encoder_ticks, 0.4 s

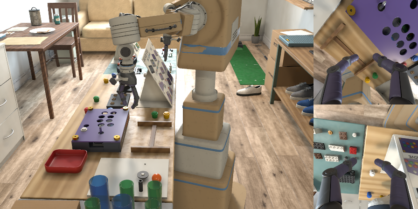R joints 96 64 -120 98 -59 -2 11, 366 -445 115, 9 4 -100, -36 93 0, 40, tips 0 -28 146, 0 28 147. L joints 101 68 -114 137 -77 -8 -45, 246 367 162, 0 0 -100, 93 -37 0, 32, tips 0 24 146, 0 -24 147. Torso joints 590. Base. Camera -314 1497 749, 32 -84 -43, -94 -35 -2
3142,2780,681,3162,1373,2025,2175,40,0,-28,146,0,28,147,3193,2818,749,3603,1171,1953,1540,32,0,24,146,0,-24,147,590,0,0,2048

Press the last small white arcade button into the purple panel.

3113,2708,673,3049,1427,2088,1973,40,0,-29,146,0,28,147,3194,2819,749,3602,1171,1955,1538,32,0,24,146,0,-25,146,590,0,0,2048
